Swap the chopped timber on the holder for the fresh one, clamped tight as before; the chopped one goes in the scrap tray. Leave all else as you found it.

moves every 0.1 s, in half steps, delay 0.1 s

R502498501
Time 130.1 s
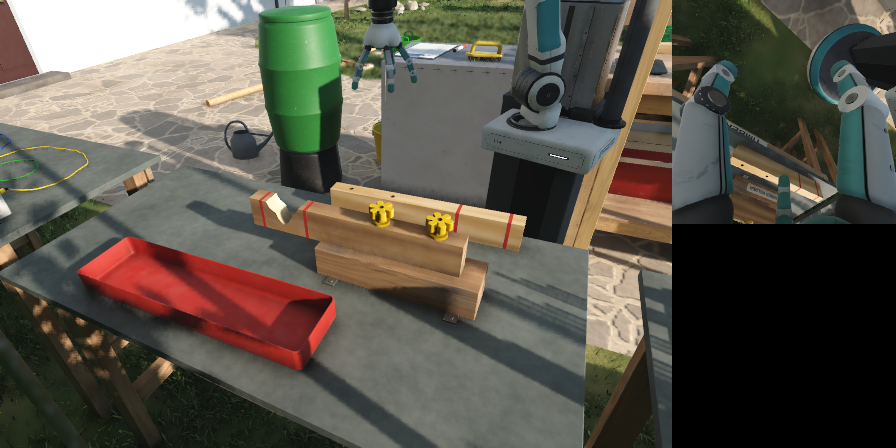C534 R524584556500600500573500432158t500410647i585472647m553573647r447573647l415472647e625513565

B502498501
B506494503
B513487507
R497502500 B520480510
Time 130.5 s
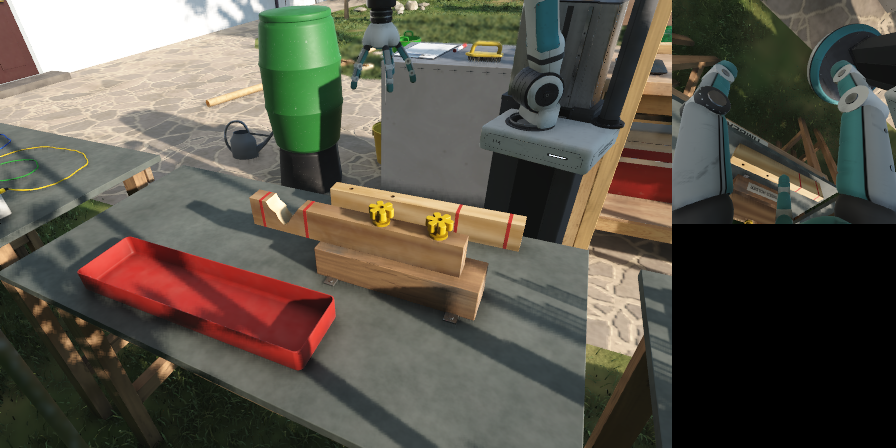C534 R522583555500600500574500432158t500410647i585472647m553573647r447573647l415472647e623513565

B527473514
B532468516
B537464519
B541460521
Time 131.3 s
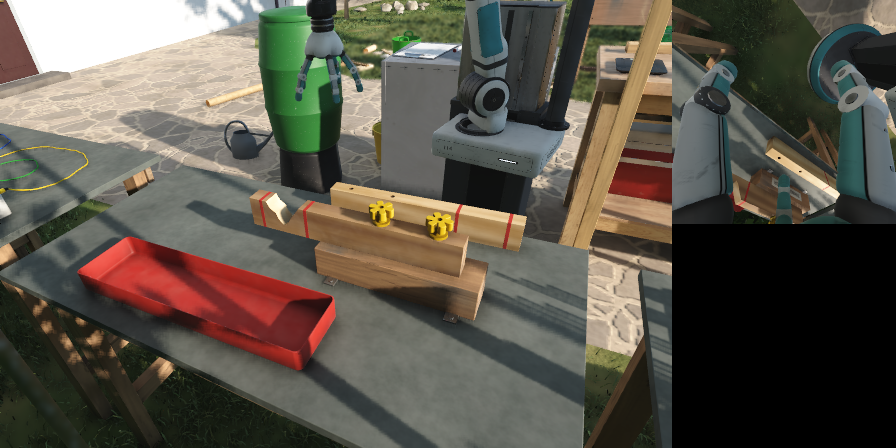C534 R481584537500600500581500441158t500410647i585472647m553573647r447573647l415472647e584513559

B550451526
B550452526
B548453525
B545456523
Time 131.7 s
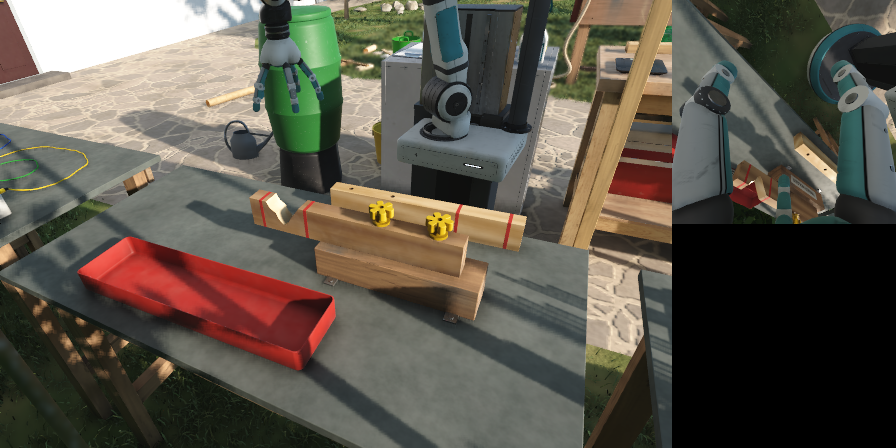C534 R452584519500600500586500449158t500410647i585472647m553573647r447573647l415472647e549513549

B541459521
B537463519
B532468517
B527474514
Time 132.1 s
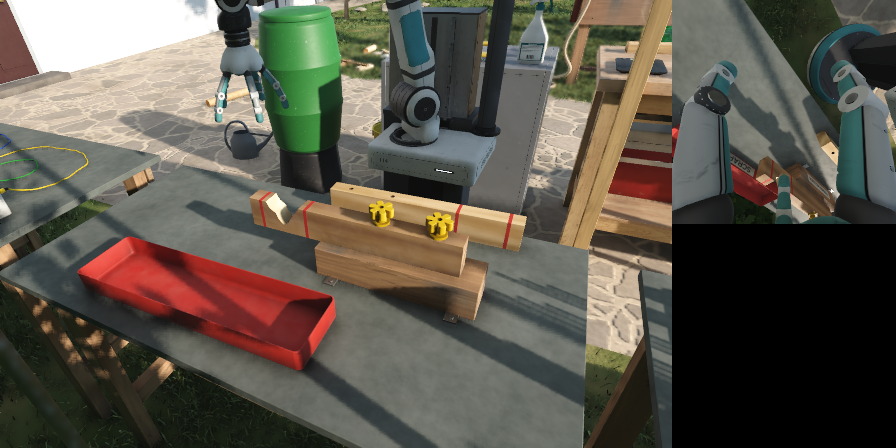C534 R434584508500600500588500453158t500410647i585472647m553573647r447573647l415472647e532513544

B521480511
B514486507
B507493504
hold
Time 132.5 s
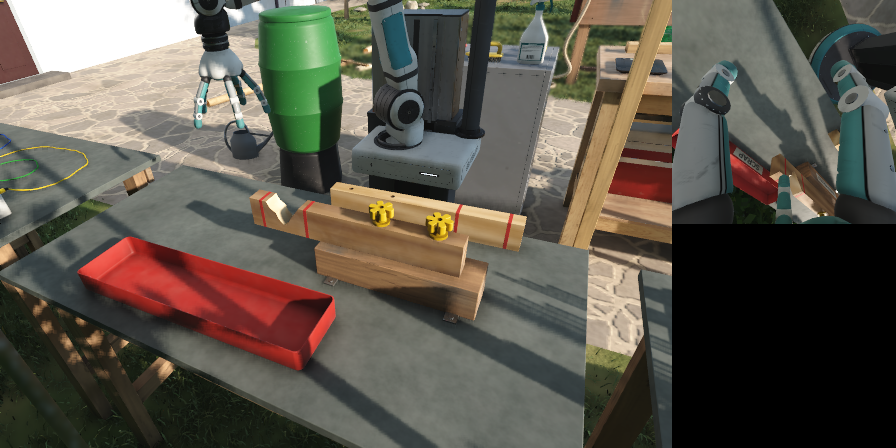C534 R425584501500600500590500456158t500410647i585472647m553573647r447573647l415472647e519513539

hold
hold
hold
hold
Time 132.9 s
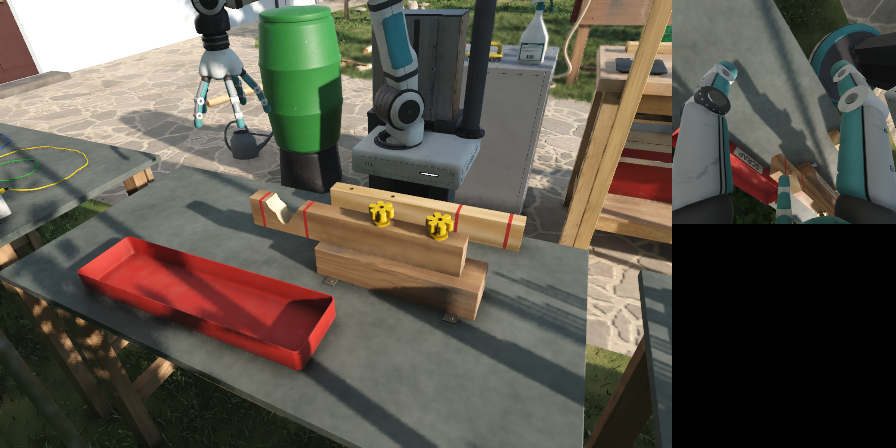C534 R426584501500600500590500456158t500410647i585472647m553573647r447573647l415472647e520513539

hold
hold
R501496502
R501488502e500490500
R501478502e500478500
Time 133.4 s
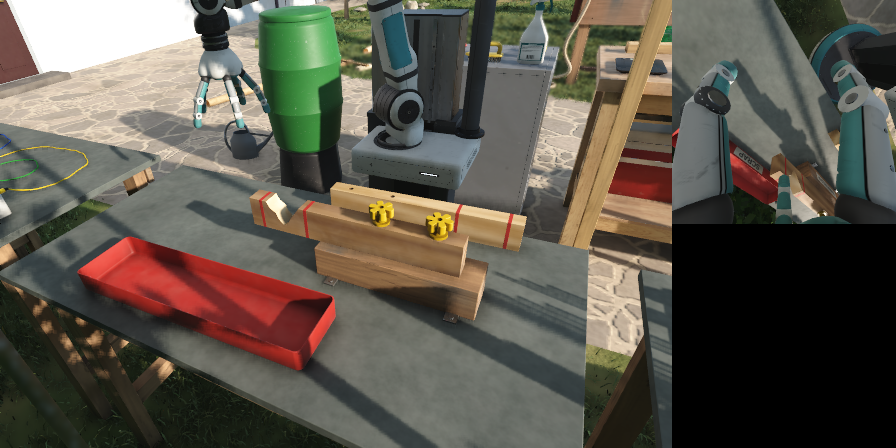C534 R425583501500600500590500456158t500410647i585472647m553573647r447573647l415472647e519513539

R501468502e500466500
R501458502e500460500
R500448500e500458500
R500446500e500458500
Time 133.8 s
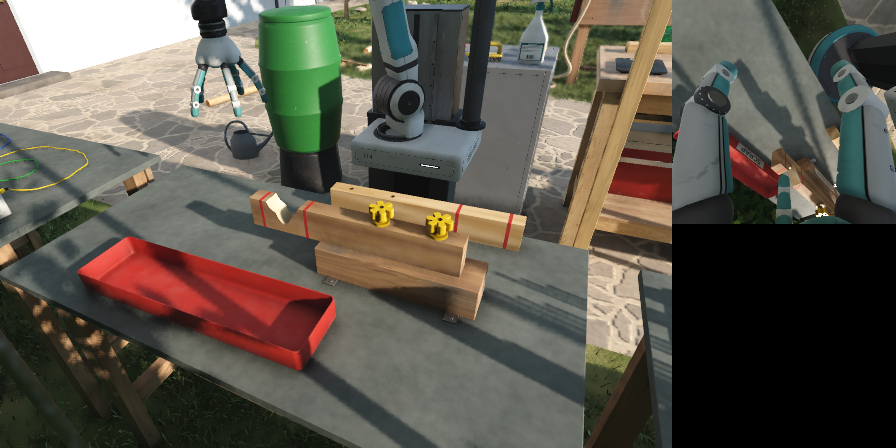C534 R425576501500600500590500456158t500410647i585472647m553573647r447573647l415472647e519507539

R501452502e500458500
R501458502e500458500
R501458502e500458500
R501458502e500458500
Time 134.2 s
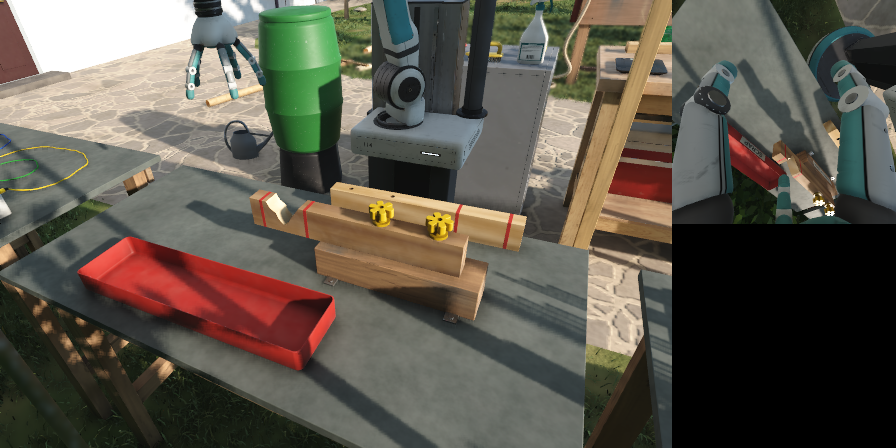C534 R425566501500600500590500456158t500410647i585472647m553573647r447573647l415472647e520498539

R501460502e500458500
R501458502e500458500
R500456500e500458500
R500454500e500458500
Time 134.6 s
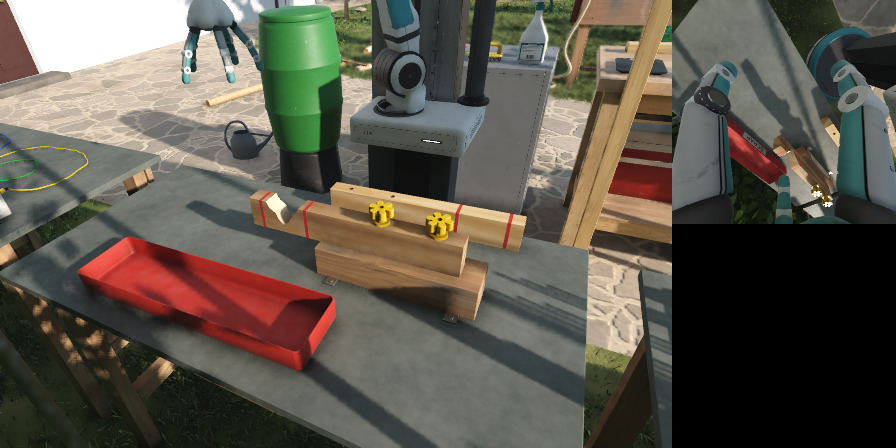C534 R425557501500600500590500456158t500410647i585472647m553573647r447573647l415472647e520489539

R501460502e500458500
R501458502e500458500
R501458502e500458500
R501456502e500458500
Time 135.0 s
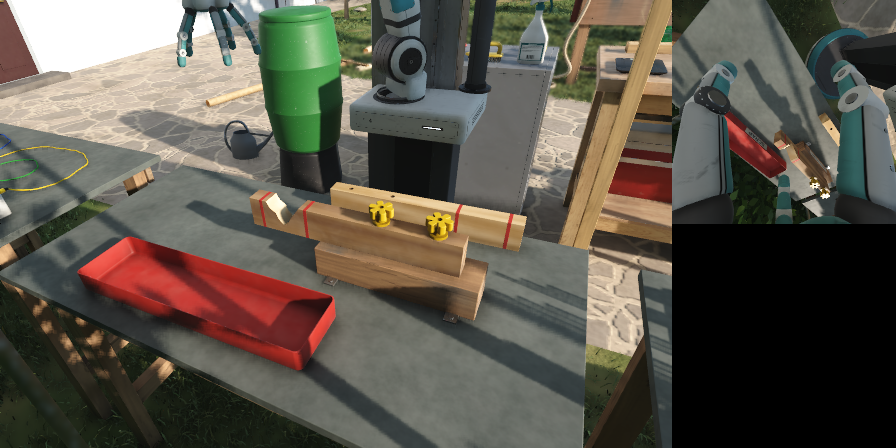C534 R425548501500600500590500456158t500410647i585472647m553573647r447573647l415472647e520480539

R501458502e500458500
R501456502e500458500
R501458502e500458500
R501464502e500458500
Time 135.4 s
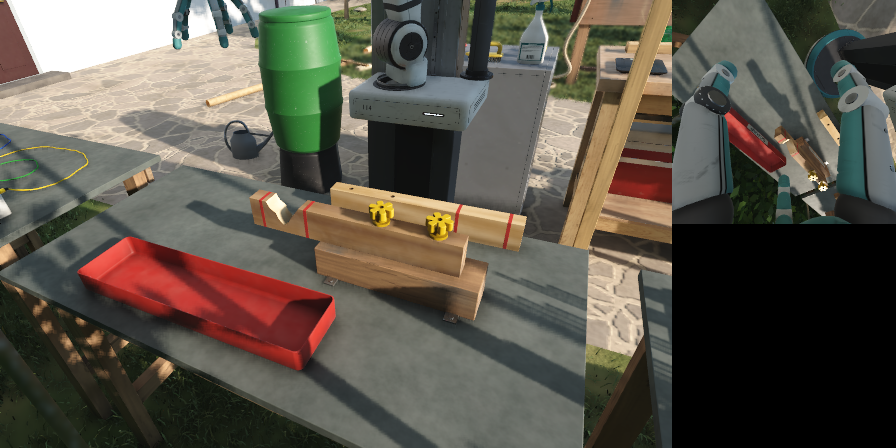C534 R425537501500600500590500456158t500410647i585472647m553573647r447573647l415472647e520468539

R501474502e497462499
R500484500e499476498
hold
R501498502
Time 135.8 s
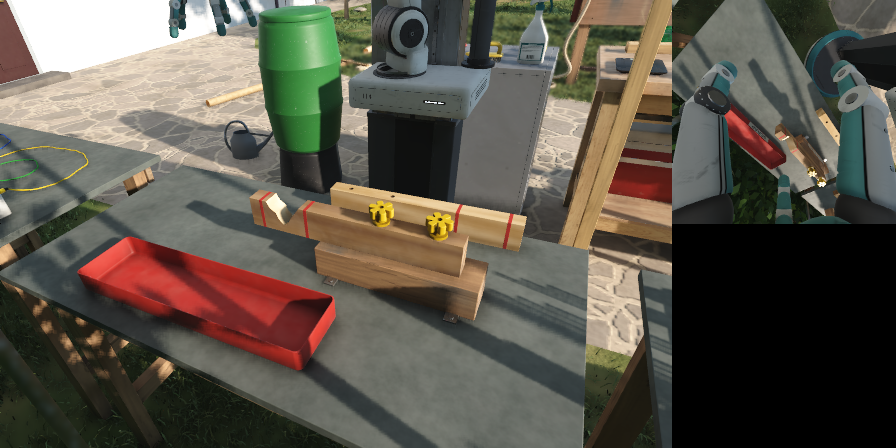C534 R425534501500600500590500456158t500410647i585472647m553573647r447573647l415472647e519463539

hold
hold
hold
R511504491500514500500t500503500i497501500m498498500r502498500l503501500
R525512477500532500500t500506500i494502500m496495500r504495500l506502500
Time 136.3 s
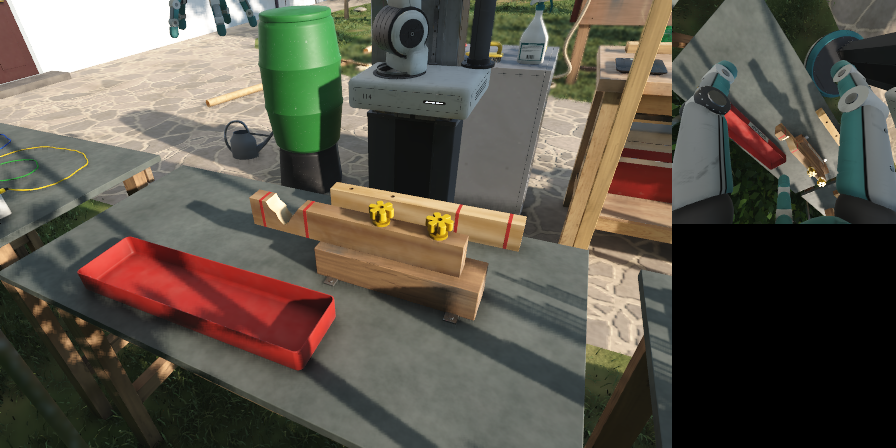C534 R426534500500600500588500452158t500411647i585472647m552572647r448572647l415472647e520463539

R542522459500554500500t500509500i491503500m495492500r505492500l509503500
R556528447500572500500t500511500i490503500m494491500r506491500l510503500
R562532441500582500500t500509500i490503500m494491500r506491500l510503500
R562534441500584500500t500507500i490503500m494491500r506491500l510503500
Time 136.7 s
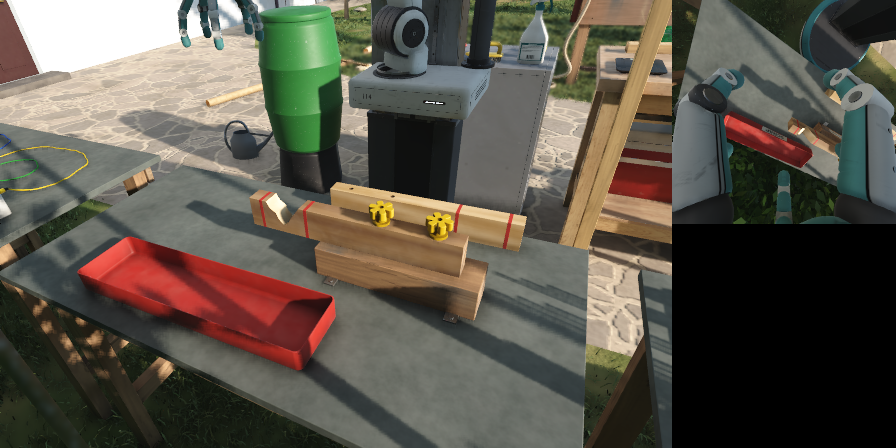C534 R435540491500600501562501421141t500421647i575476647m546563647r454563647l425476647e523463539

R560534442500582500500t500505500i490503500m494491500r506491500l510504500
R560534442499582498500t500505500i490504500m493491500r507491500l510504500
R559534440497584499500t500506500i490504500m493491500r507491500l510504500
R560534442497584499500t500507500i490504500m493491500r507491500l511503500
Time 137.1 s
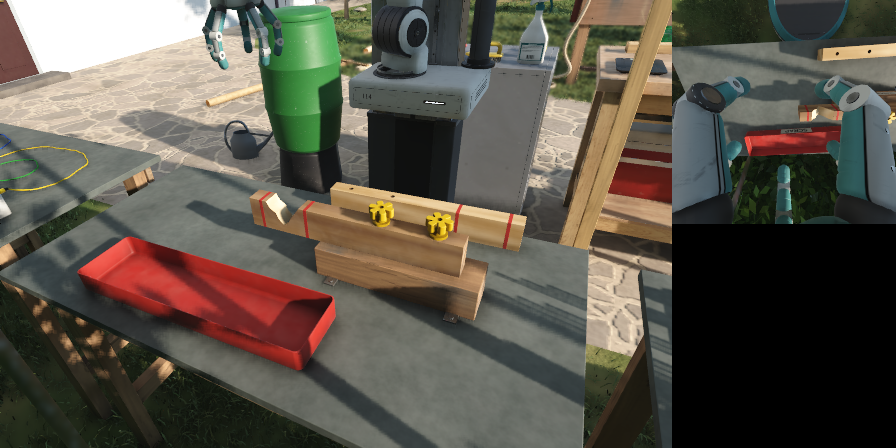C534 R448547478500600501505501400119t500429647i563480647m539553647r461553647l437480647e526462539

R560534442499584498500t500508500i489503500m493491500r507491500l511503500
R560534442499584498500t500509500i489503500m493491500r507491500l511503500
R560534442500582500500t500509500i489503500m493491500r507491500l511504500
R560534442500582500500t500509500i489504500m493490500r507490500l511504500
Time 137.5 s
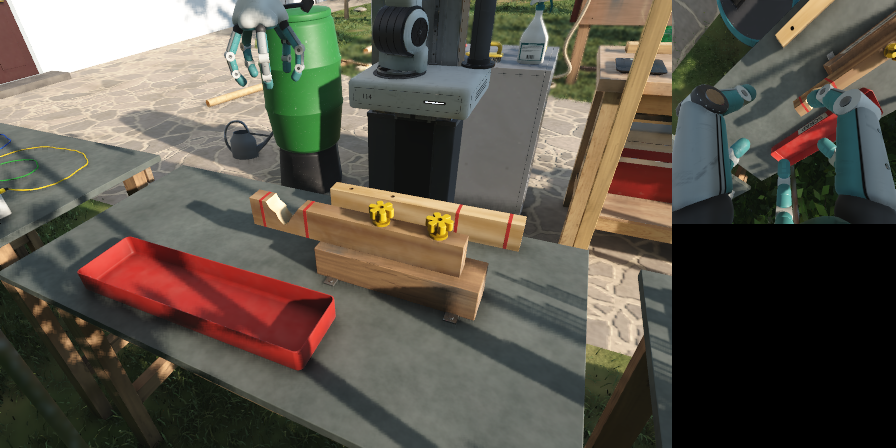C534 R461555465500600501446501416095t500439647i551483647m531543647r469543647l449483647e527462537

R559534440497584499500t500509500i489504500m493491500r507491500l511504500
R560534442497584499500t500509500i495502500m497495500r503495500l505502500
R560532442499584498500t500510500i495502500m497496500r503496500l505501500
R560532442499584498500t500511500
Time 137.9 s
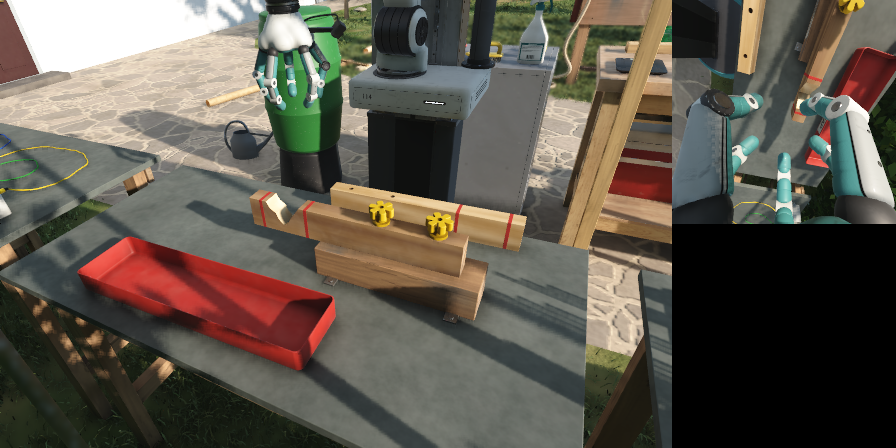C534 R476564451500600501405500469072t500451647i540487647m524533647r476533647l460487647e526463531

R559534440497582499500t500503499i494502499m497495499r504495499l506502499
R560534442498582501500t500511496i483505494m490487494r510487494l517505494
R560534442500584500500t500503500i499500500m500500499r500501500l500500499
R560534442499586498500t500505500i496501499m498498499r502498499l503501499
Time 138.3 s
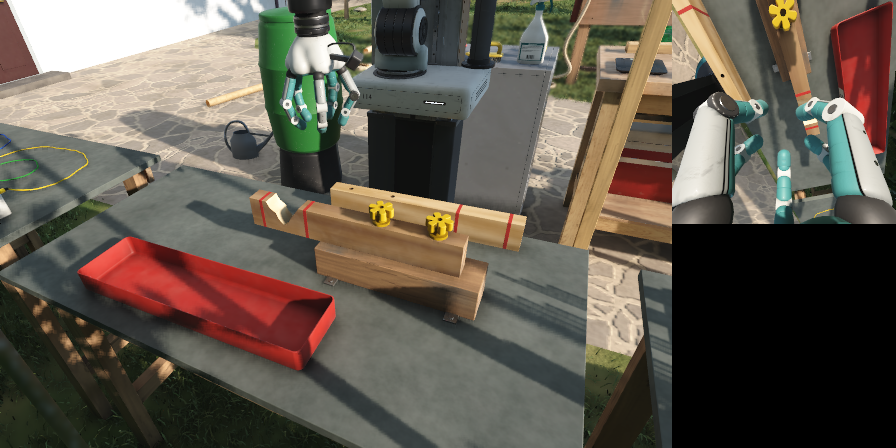C534 R487570439499600501402499522053t500460645i531490644m519526644r482526644l470490644e525465525

R561534439497586499500t500499502i508497503m505507503r495507503l491498503
R562536441497586499500
R562536441497588499500i505498501
R559540443499588498500r498502500l498499500
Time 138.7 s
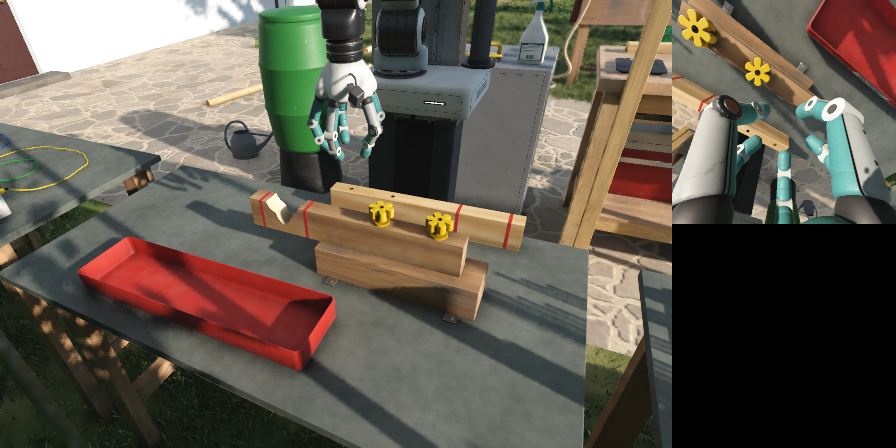C534 R502579424500600500441500581061t500460647i536488647m522531647r478531647l463488647e526469511

R557548444499588498500m501501500
R546550456500574500500
R528540477498550501500
R510524494497528499500
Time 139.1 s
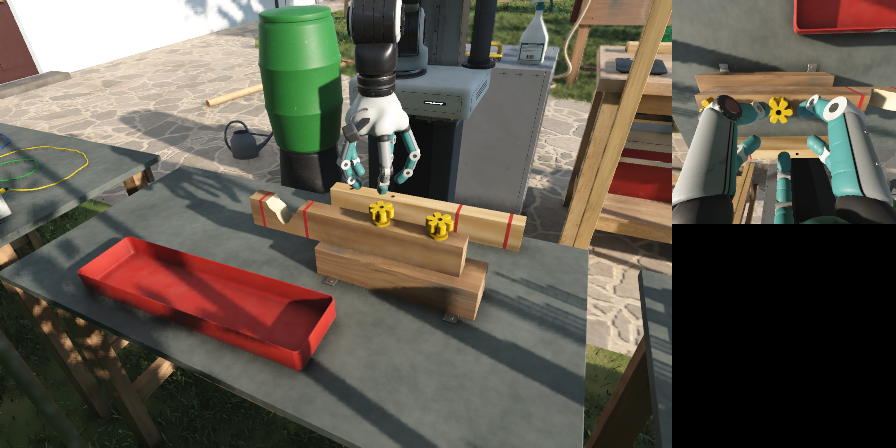C534 R512589414499600501487499599063t500460647i537488647m523532647r477532647l462488646e527473502

R501510502
R498502501
R498498501500500500500
R499498503
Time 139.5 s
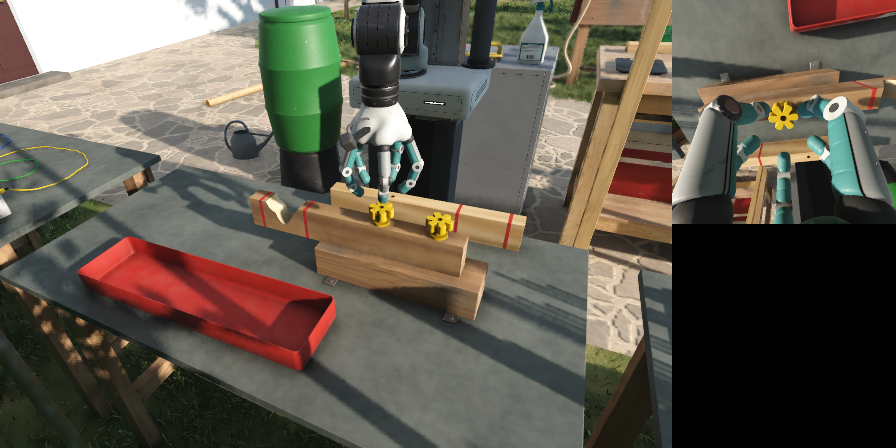C534 R512591414500600500495500600063t500460647i537488647m523532647r477532646l462488646e527475499

R499498503
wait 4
R499496506
hold
hold
